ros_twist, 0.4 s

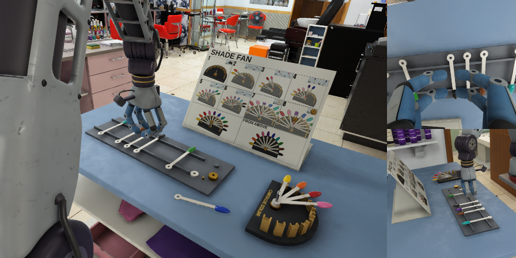R 748 231 65, 0 0 -100, 12 99 0, 13, tips 18 -14 130, 18 14 131, -18 14 131, -18 -14 131. Base. Camera 267 -215 437, 76 45 -48, 54 -84 6

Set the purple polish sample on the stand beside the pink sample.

twist: {linear: {x: -0.002, y: 0.086, z: -0.039}, angular: {x: -0.01, y: 0.00, z: 0.17}}
gripper: {position: 0.013}
thumb: {thumb_x: 0.000, thumb_y: 0.000, thumb_z: 0.000}
index: {index_x: 0.000, index_y: 0.000, index_z: 0.000}
middle: {middle_x: 0.000, middle_y: 0.000, middle_z: 0.000}
ring: {ring_x: 0.000, ring_y: 0.000, ring_z: 0.000}
cmd_vel: {linear: {x: 0.000, y: 0.000}, angular: {z: 0.000}}
